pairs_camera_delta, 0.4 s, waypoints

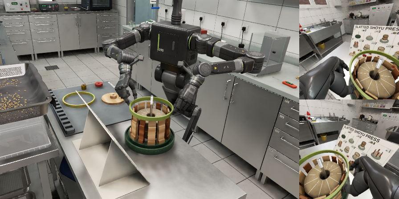R -83 3 1204, 39 90 18, -48 37 -80, 29, tips 12 18 124, 13 80 125, 6 44 70, -10 41 62, -21 39 56. L 112 42 1150, -53 72 44, 14 -44 89, 28, tips 11 -18 124, 13 -79 125, 6 -43 73, -10 -41 65, -21 -39 59. Base. Camera 741, 5 -89 -45

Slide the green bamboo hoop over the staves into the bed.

R: position x=+5 y=+31 z=+20 rotation rx=+0.1 ry=-0.9 rz=-0.9 grip=-1 thumb thumb_x=+3 thumb_y=-1 thumb_z=+0 index index_x=+2 index_y=-4 index_z=+0 middle middle_x=+0 middle_y=+0 middle_z=+0 ring ring_x=+0 ring_y=+0 ring_z=+1 little little_x=+0 little_y=+0 little_z=+2 | L: position x=-7 y=+28 z=+23 rotation rx=+0.3 ry=+0.3 rz=+0.6 grip=-1 thumb thumb_x=+4 thumb_y=+0 thumb_z=+1 index index_x=+2 index_y=+3 index_z=+0 middle middle_x=+0 middle_y=+0 middle_z=+0 ring ring_x=+0 ring_y=+0 ring_z=+0 little little_x=+0 little_y=+0 little_z=-1 | base forward=+0 left=+1 turn_left=+0.0
